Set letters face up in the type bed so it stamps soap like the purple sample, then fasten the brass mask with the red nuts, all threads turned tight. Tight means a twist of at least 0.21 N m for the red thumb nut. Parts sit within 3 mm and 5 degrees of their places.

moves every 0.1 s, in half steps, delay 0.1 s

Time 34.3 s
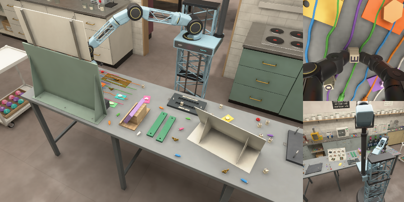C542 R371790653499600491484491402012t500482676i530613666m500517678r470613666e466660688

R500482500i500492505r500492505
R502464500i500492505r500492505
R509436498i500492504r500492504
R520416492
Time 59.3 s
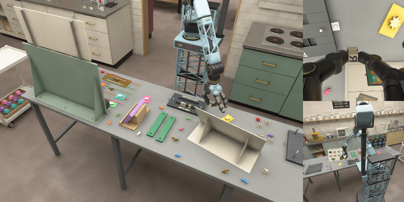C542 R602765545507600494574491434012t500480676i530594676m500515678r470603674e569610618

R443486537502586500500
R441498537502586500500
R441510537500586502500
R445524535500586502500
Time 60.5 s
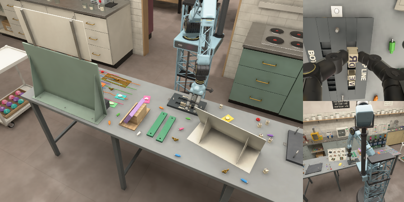C542 R579779559496600492452491413012t500480676i530594676m500515678r470603674e587607618

R500512498500498500500
R500522498500496500500
R500526500
R500520500
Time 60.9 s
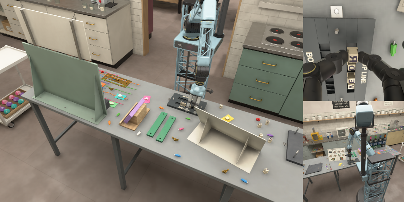C542 R580782558496600492454491412012t500480676i530594676m500515678r470603674e587609617

R500514502
R500510500
R500508500
R500508500
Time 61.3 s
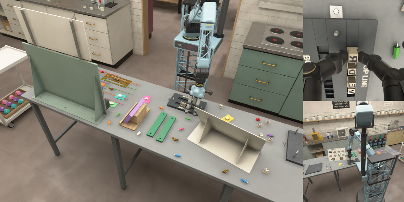C542 R580785558496600492454491412012t500480676i530594676m500515678r470603674e587612615

R500508500
R500510500
R500510502
R500510502
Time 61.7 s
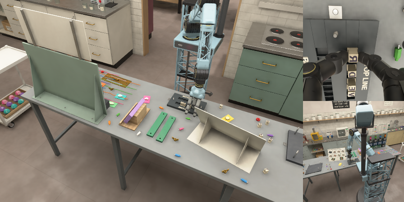C542 R580787558496600492454491412012t500480676i530594676m500515678r470603674e587613613

hold
hold
Rt500506498m500491496r500504498
Rt500502499m500497499r500502499
Rt500499500m500501500r500501500
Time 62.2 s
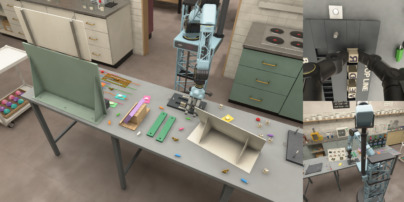C542 R580788559496600492454491412012t500480675i530594676m500516678r470603673e587614613

Rr500498501
Rt500498500
Rm500500499r500498501
R500502500t500495500i500504498m500503499r500503498
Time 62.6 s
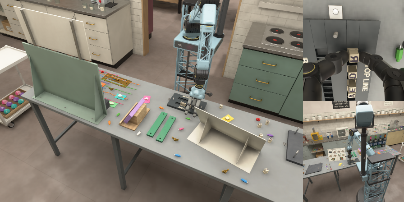C542 R580788558496600492454491412014t500480675i530594676m500518679r470603673e587614613

Rt500492501i500513494m500507500r500509494
Rt500490501i500517491m500507500r500515490
Rt500490501i500520488m500504500r500516488
Ri500518488m500501500
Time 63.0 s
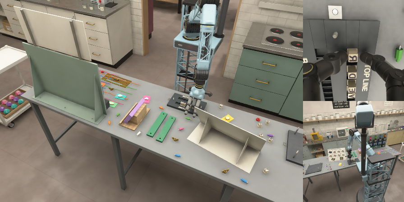C542 R580788558496600492454491412023t500476675i530604671m500523678r470610669e587614613

Rt500493502r500506495
R500498502t500494502i500508494
R500486502i500503497
R502470500i500502498r500505496
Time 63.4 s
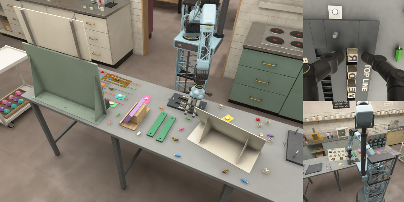C542 R580787558496600492454491412030t500471676i530623659m500524678r470619662e587613613

R507442497t500503500i500502498r500505496
R515422495t500506499i500504496
R545414483
R576420471r500502498
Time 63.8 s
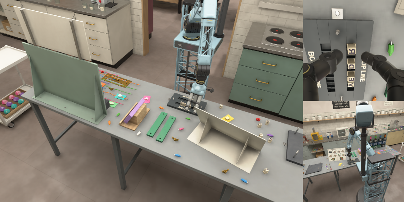C542 R581776558496600492454491412031t500470677i530622660m500524678r470623658e588606620

R600442460i500504496
R614466455502496500500i500503497
R621484452502484500500t500501500
R623494452500468500500
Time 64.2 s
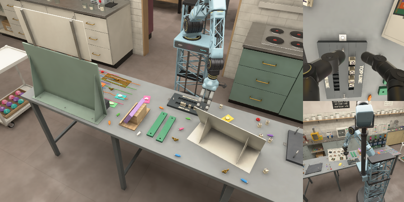C542 R601763550496600492455491411028t500473676i530622660m500524678r470623659e600602626

R620498456498446500500
R616500455500426500500i500503497
R614500453500416498500
R614502455500416498500
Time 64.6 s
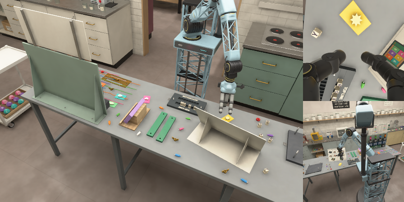C542 R627762540498600492491492401027t500474676i530621660m500524678r470623659e607608621

R616500455498416498500i500503497
R618500455498416498500
R616502453498416498500
R614506453500416498500i500503497
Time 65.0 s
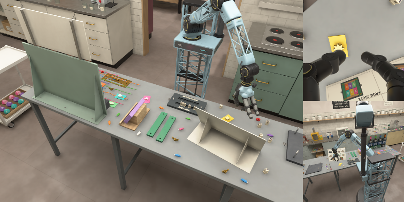C542 R652762530504600493551492415027t500474676i530619662m500524678r470623659e608617613

R614510455500416498500
R612520456498420498500i500503497
R593534465498436498500i500503497
R571544474498456498500i500503497
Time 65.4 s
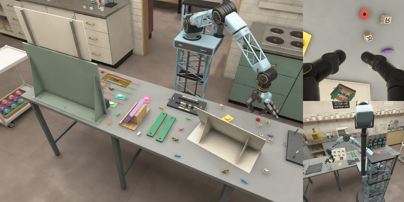C542 R677765521507600497592492461027t500474676i530618663m500524678r470623659e612635602

R540544484498478498500
R516538493498492498500i500505496
R500522500i500506495
hold
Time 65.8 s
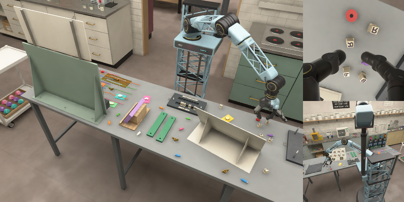C542 R687774517508600499598492482027t500474676i530616665m500524678r470623659e618649596

Ri500505496
Ri500505496
Ri500505496
Ri500503497
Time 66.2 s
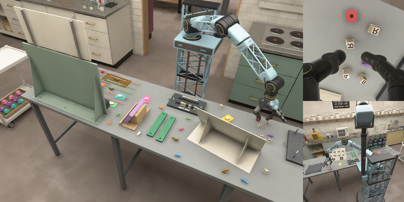C542 R687775517509600498598491481027t500474676i530621660m500524678r470623659e617648596

hold
Ri500502498
hold
hold
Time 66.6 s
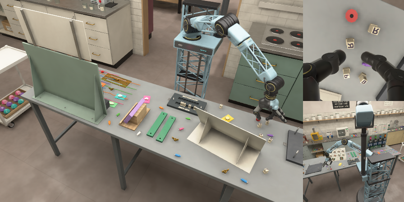C542 R687775517509600498598491481027t500474676i530624657m500524678r470623659e617648596

R498524502500492500500
R496548499500486500500
R498558500
R500548500
R500538502
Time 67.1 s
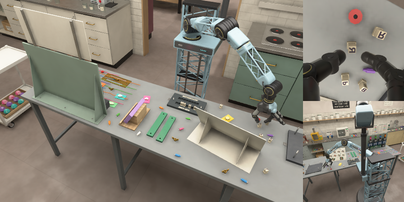C542 R686783516509600499599491487027t500474676i530625657m500524678r470623659e617654594

R498528500
R498518500
R500510500
hold
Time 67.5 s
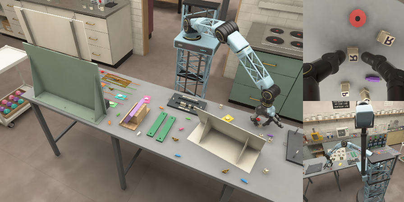C542 R686790517509600499599491487027t500474676i530625657m500524678r470623659e618658593

hold
hold
hold
Rt500503500m500496500r500502498
Rt500505500m500495500
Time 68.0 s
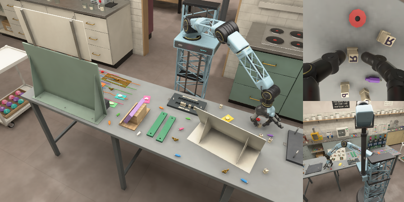C542 R686790517509600499599491487027t500474676i530625657m500524678r470623659e618658593

Rm500495500
Rt500505500m500495500
Rt500505500m500495500
Rt500505500m500495500
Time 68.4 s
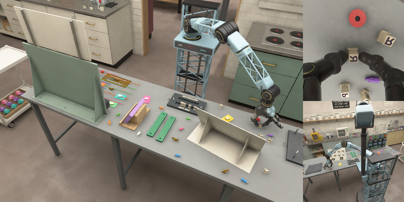C542 R686790517509600499599491487016t500479676i530625657m500518678r470622659e618658593

Rt500501500m500499500
Rt500502499i500498502m500494498r500501499
Rt500505498i500493506m500490496r500498502
Rt500507497m500487495r500493505
Ri500493506m500489495r500491507
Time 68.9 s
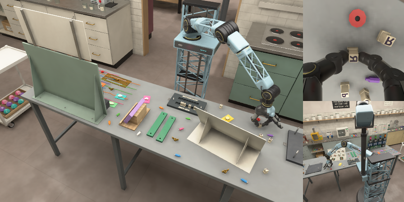C542 R686790517509600499599491487013t500480676i530621660m500516678r470620661e618658593

Rt500508497i500492506m500488495r500491506
Ri500492506r500496503
Ri500492506r500499501
Ri500492505r500501499
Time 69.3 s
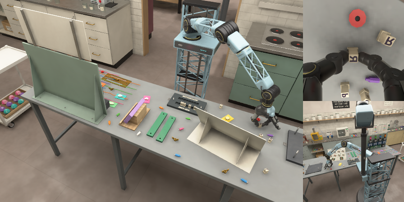C542 R686790517509600499599491487012t500481676i530612667m500516678r470607671e618658593

R500492502i500493504
R500476502i500496502
R493454505i500495503m500489496r500497502
R479436510500504500500i500494503r500495503
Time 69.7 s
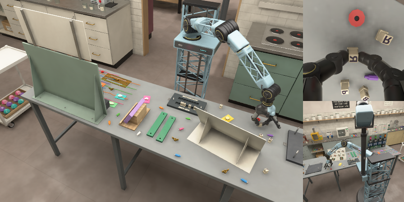C542 R686787517509600499599491487012t500481676i530605672m500516678r470608670e618657593

R454432523500516500500e461424520
R424440541500530500500e447404530
R401456555502540500500i500497501r500498501
R389472560502546500500i500496501r500498501
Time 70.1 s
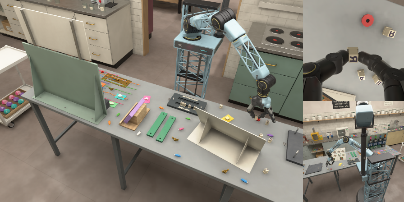C542 R674774523509600497596491472012t500481676i530599675m500516678r470603673e611641598

R387488562502550500500
R384496563502552500500
R384498563502552500500i500499501r500498501
R387498562502552500500
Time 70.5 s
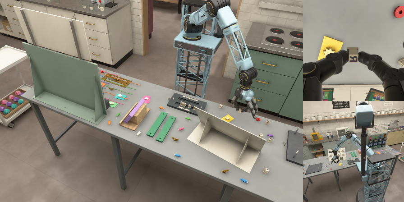C542 R650771536507600494579490439012t500481676i530595676m500516678r470602674e601622608

R387500562502552502500
R387500562502552502500
R387498562502550500500
R385498561502550500500
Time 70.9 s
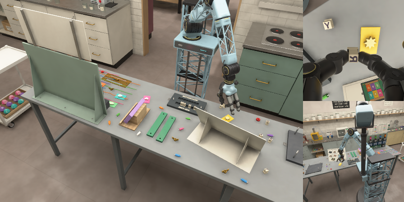C542 R626771550505600491549490414012t500481676i530595677m500516678r470600674e596610617

R385500561502552500500
R389500562502552500500
R387500562502550502500
R387500562502550502500
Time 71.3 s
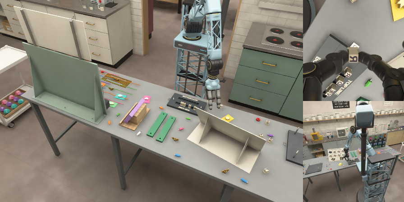C542 R601771563502600491513490401012t500481676i530594677m500516678r470600674e589602624

R387500562502552500500
R387500560502552500500
R387502560502548500500
R389506560502546502500
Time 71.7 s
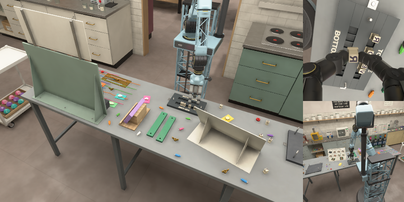C542 R576771576498600491475491404012t500481676i530594677m500516678r470600674e582597630

R398512556502538502500
R414518547500524500500
R438526534500512500500
R466530517
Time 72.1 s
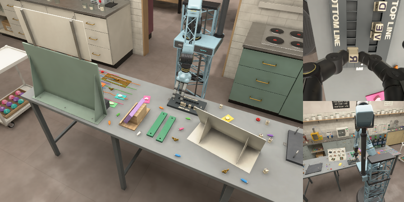C542 R556774587497600492453491412012t500481676i530594677m500516678r470600674e571596632

R491526506502500502500
hold
R500502500
hold
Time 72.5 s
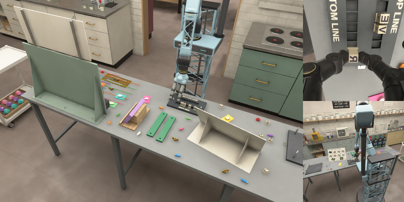C542 R554779589496600493452491413012t500481676i530594677m500516678r470600674e568600629

R500500500
hold
hold
R502500500
hold
